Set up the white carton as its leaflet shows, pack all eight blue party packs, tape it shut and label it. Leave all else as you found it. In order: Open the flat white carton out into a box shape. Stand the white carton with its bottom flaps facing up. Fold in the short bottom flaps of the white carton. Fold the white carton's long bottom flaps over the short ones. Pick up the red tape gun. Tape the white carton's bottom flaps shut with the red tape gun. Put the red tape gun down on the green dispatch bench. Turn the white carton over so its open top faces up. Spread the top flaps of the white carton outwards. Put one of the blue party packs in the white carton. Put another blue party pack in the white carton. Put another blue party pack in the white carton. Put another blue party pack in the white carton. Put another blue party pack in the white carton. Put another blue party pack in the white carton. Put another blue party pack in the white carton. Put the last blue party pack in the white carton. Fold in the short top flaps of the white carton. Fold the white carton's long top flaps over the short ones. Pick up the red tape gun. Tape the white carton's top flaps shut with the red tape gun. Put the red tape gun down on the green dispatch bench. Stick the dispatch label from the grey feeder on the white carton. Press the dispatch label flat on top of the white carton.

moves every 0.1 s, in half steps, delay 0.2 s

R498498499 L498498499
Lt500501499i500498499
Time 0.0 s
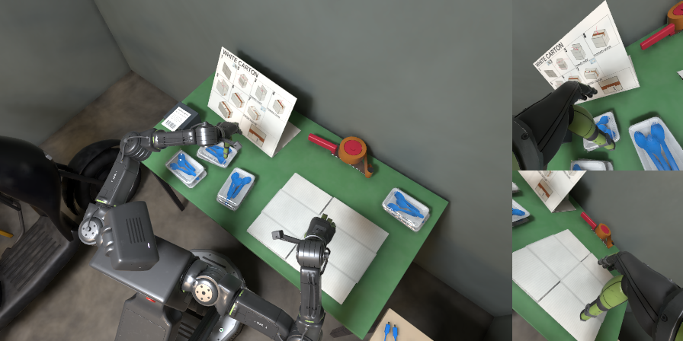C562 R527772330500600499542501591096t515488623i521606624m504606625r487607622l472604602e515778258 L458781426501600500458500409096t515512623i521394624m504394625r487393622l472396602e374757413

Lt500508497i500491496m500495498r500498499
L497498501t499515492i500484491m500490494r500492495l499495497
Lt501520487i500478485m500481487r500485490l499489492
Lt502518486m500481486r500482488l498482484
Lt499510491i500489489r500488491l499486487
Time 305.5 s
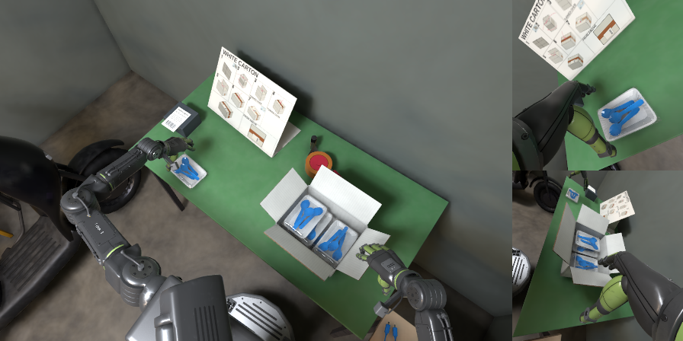C562 R566760300500600500455500589096t515485622i521606624m504609624r487609620l472607600e578721205 L404803424486599502434493425096t515520618i521388621m504386621r487385617l472388597e354729345

L506564494
L503554495
L499536497503500499500
L499524497
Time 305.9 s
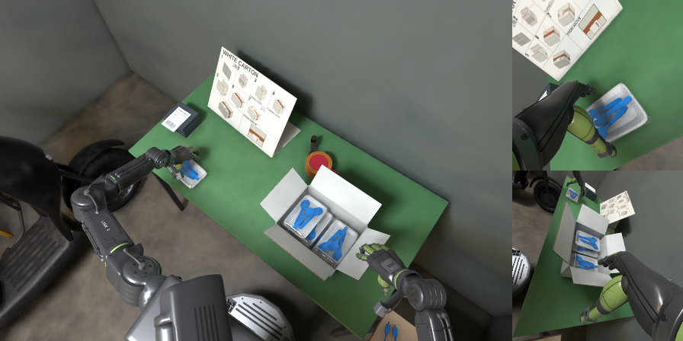C562 R566761300500600500455500589096t515485622i521606624m504609624r487609620l472607600e578720205 L406818423486599502432492428096t515520618i521388621m504386621r487385617l472388597e358733348

L499510497
hold
hold
Lt500495503i500505502m500505503r500505503l500506504
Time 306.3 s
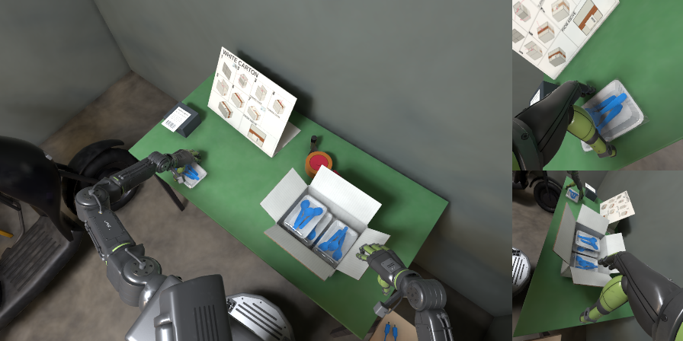C562 R566760300500600500455500589096t515485622i521606624m504609624r487609620l472607600e578720205 L405822423487599503432493427096t515520618i521388621m504386621r487385617l472388597e360736349

hold
Lt500495503m500505503r500505503
Lt500498500i501500500m500501500r500503502
Lt500494501i500504501m500501499r500508502l500504503
Lt500492502i500505502r500507501
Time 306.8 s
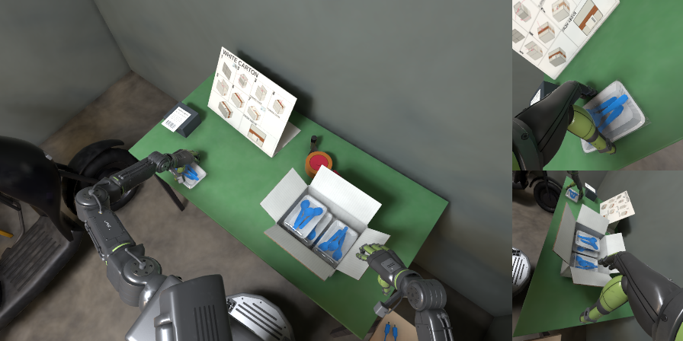C562 R566760300500600500455500589096t515485622i521606624m504609624r487609620l472607600e578720205 L405822423487599503432493427096t515517621i521395624m504391624r487390620l472394601e360736349

Li500504501m500501500
Lt500493502l500502501
Li500504501m500501501r500501500l500502501
Ri500502499 Lt501494502i500506502m500502502r500502500
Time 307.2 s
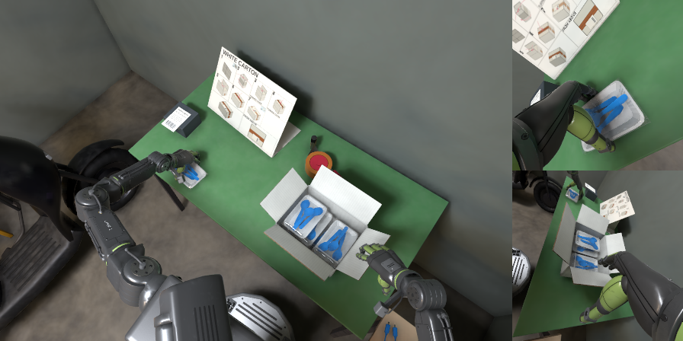C562 R566760300500600500455500589096t515485622i521606624m504609624r487609620l472607600e578720205 L405822423487599503432493427096t515514622i521396625m504391623r488397621l472398603e360736349

Lm500502501
hold
hold
L499500497
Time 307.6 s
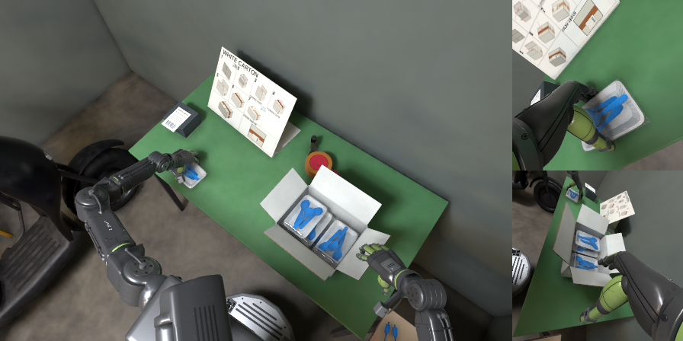C562 R566760300500600500455500589096t515485622i521605624m504609624r487609620l472607600e578720205 L405822423486599503432493427096t515514622i521396625m504393624r488399621l472399604e360736349

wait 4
L498496499
L498482499
L499462497
L501440498
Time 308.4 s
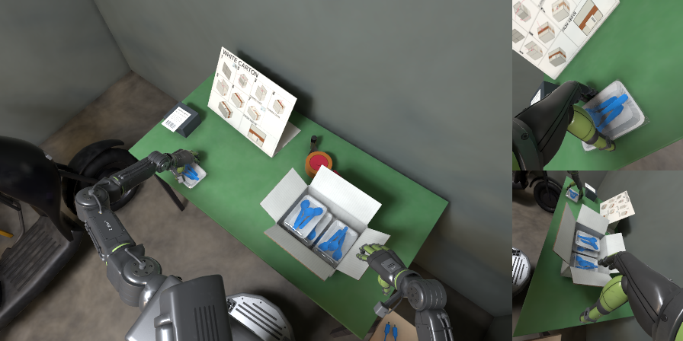C562 R566760300500600500455500589096t515485622i521605624m504609624r487609620l472607600e578720205 L405822423486599503432493427096t515513622i521397625m504394624r488399621l472399604e360736349

L501426498
L501420498
L501424498
L501440498
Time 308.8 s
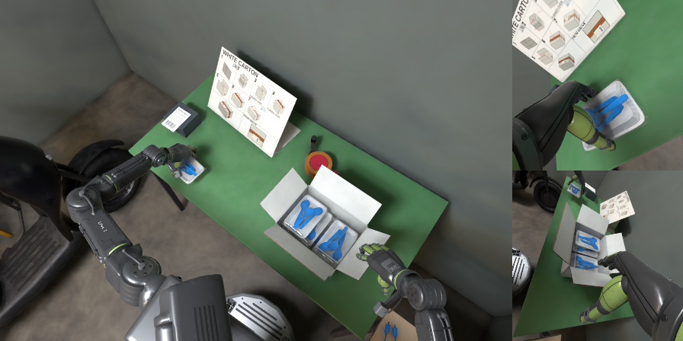C562 R566760300500600500455500589096t515485622i521605624m504609624r487609620l472607600e578720205 L405809423486599504432493427096t516513622i521396625m504394624r488399621l472399604e356731347

L498456499
L499478497
hold
hold
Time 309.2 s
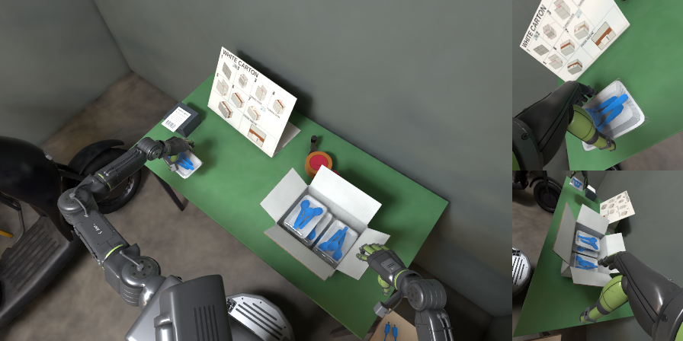C562 R566760300500600500455500589096t515485622i521605624m504609624r487609620l472607600e578720205 L405798423486599504432493427096t516513622i521396625m504394624r488399621l472399604e354727345

hold
L519486488500506500500
L539474477500512500500
L561460464500520500500
L578452453497526501500
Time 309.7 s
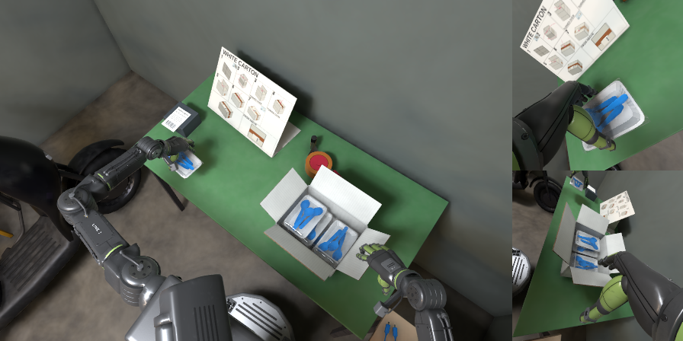C562 R566760300500600500455500589096t515485622i521605624m504609624r487609620l472607600e578720205 L407797422486599504430493429096t516513622i521396625m504394624r488399621l472399604e353727344

L591444447498528499500
L595442444500530500500
L596440443500532500500t501495501i499507501l500501501
L594440442498532499500e531494530
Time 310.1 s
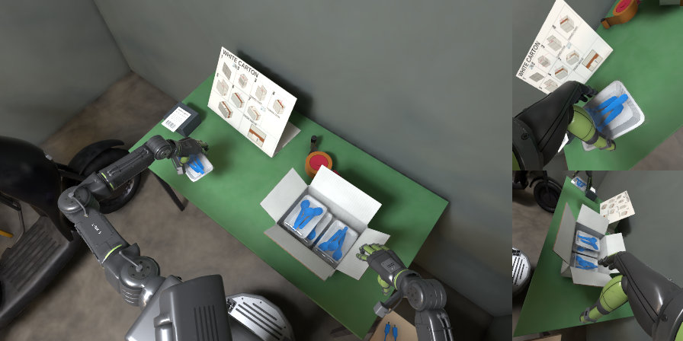C562 R566760300500600500455500589096t515485622i521605624m504609624r487609620l472607600e578720205 L422787413487599505419493442096t516513622i521396625m504394624r488399621l472399604e355727346

L595440444498530499500e539498532
L595440444500530500500t499496501i499505502r500503501e548500537
L594444442497530501500
L594444442497530501500
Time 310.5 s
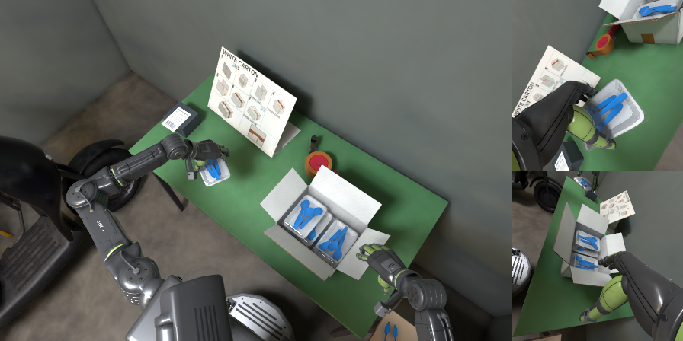C562 R566760300500600500455500589096t515485622i521605624m504609624r487609620l472607600e578720205 L443775401489599509408493462096t517512623i521398625m504394624r488399621l472401605e361727351

L596446443500532500500i500508502r500501500
L600452440500532500500
L603464439498532499500e587492537
L604476438498532499500t499494501i500504501e590494532
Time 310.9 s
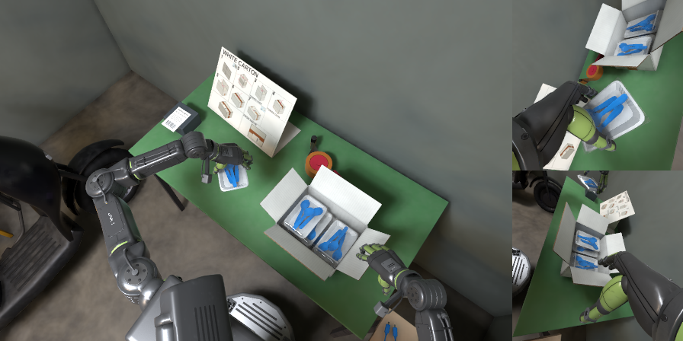C562 R566760300500600500455500589096t515485622i521605624m504609624r487609620l472607600e578720205 L464763389490599510402492484096t516514622i520397625m504394624r487400622l472401605e374726360

L604490438500532500500e598496527
L604500438500532500500
L605506436499530497500
L602514437499530497500t498496501i500507502r501503501
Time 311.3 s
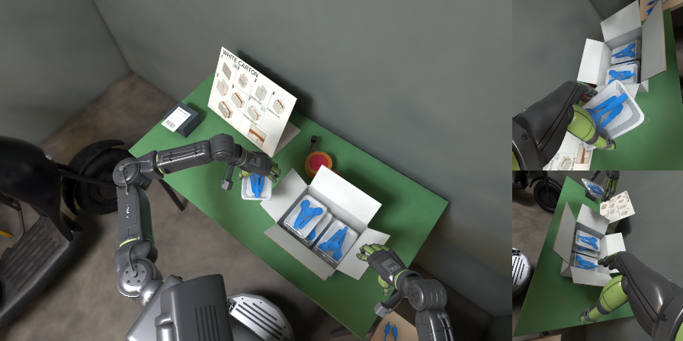C562 R566761300500600500455500589096t515485622i521606624m504609624r487609620l472607600e578720205 L486758376492599512401491508096t516512622i520397625m504394624r487399622l472401605e394725367

L602518437500530500500
L603518439500530500500
L603518439501532498500i500505501r500501500e613504480
L601516438501532498500e607502472
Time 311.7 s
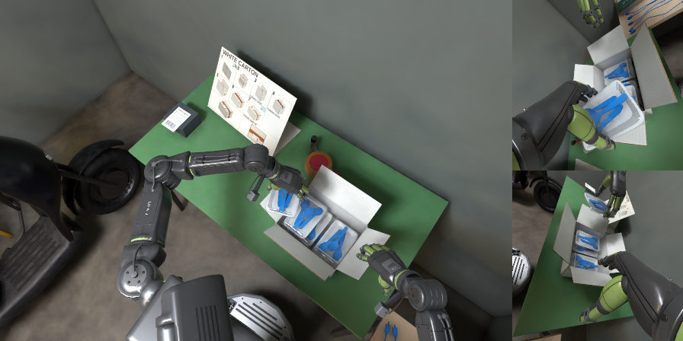C562 R567761300500600500455500589096t515485622i521606624m504609624r487609620l472607600e578720205 L509761363495599513405491531096t515513622i521398625m504394624r488400622l472401605e417727369

L601514438501530498500e613502462
L598520439498528499500e612506452
L581532448498526499500
L562544462501520498500
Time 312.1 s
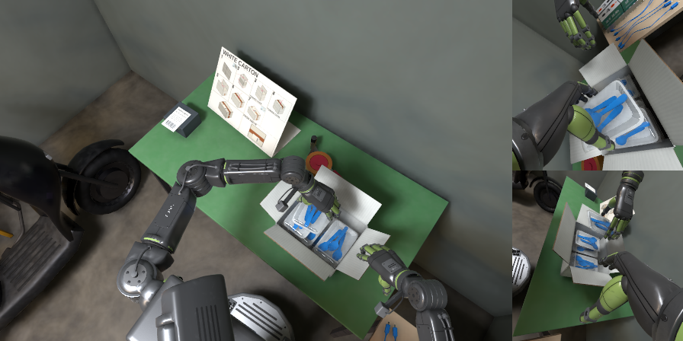C562 R567761300500600500455500589096t515485622i521606624m504609624r487609620l472607600e578720205 L533765350498599514415491552096t514513622i521399625m504394624r488399622l472401605e441728363

L530546480501510498500t501495501
L507544495
L496552500
L496562500501500498500
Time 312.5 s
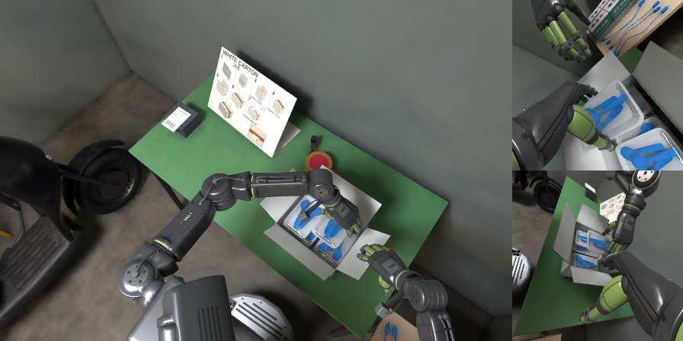C562 R567761300500600500455500589096t515485622i521606624m504609624r487609620l472607600e578720205 L547775341499599513424491564096t515513622i521398625m504394624r488399622l472401605e456733354

L497566498
L498564499
L498550499
L497536501
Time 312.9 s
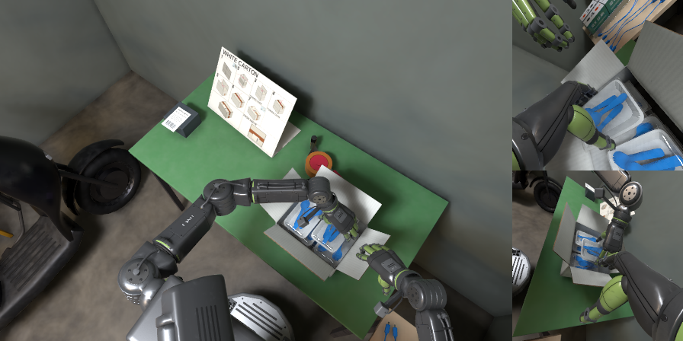C562 R566760300500600500455500589096t515485622i521606624m504609624r487609620l472607600e578720205 L547787341500599513424491564096t516512623i521398625m504394624r488399622l472401605e456739353

L496528500e503508495
Ri500502499 L496528500
L496526500t498496501r500503501
L497524498t499497500i500504501r500502501
